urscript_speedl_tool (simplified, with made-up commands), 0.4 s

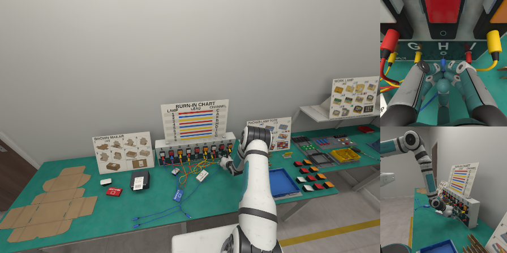R 257 943 704, -13 63 77, 66 63 -41, 14, tips 0 -17 147, 16 -5 147, 6 5 143, 12 -17 93, -8 -4 143. Base. Camera 1010, 0 64 77, 100 0 0

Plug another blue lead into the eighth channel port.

speedl(in_tool([-0.001, 0.004, 0.004, 0.01, -0.01, -0.01]), a=5)
rq_move(235)
set_thumb([0.000, 0.000, 0.000])
set_index([0.000, 0.000, 0.000])
set_middle([0.000, 0.000, 0.000])
set_ring([0.000, 0.000, 0.000])
set_little([0.000, 0.000, 0.000])
set_base([0.000, 0.000, 0.000])
